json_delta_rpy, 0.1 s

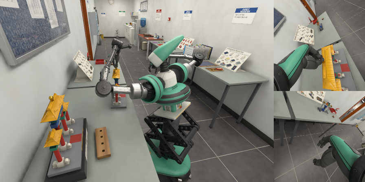R 421 -299 133, 0 0 -100, 100 9 0, 51, tips 15 14 124, 24 80 125, 7 80 125, -10 41 66, -21 39 59. L 445 200 310, 1 -1 -100, -93 37 -1, 0, tips 13 -46 123, 25 -49 125, 4 -51 124, -10 -42 58, -22 -41 53. Base. Camera -368 855 672, 57 -65 -50, -74 -67 3

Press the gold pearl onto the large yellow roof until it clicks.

{"left": {"thumb": {"thumb_x": 0.9, "thumb_y": -1.3, "thumb_z": -1.1}, "middle": {"middle_x": 0.6, "middle_y": 1.1, "middle_z": -1.0}}}
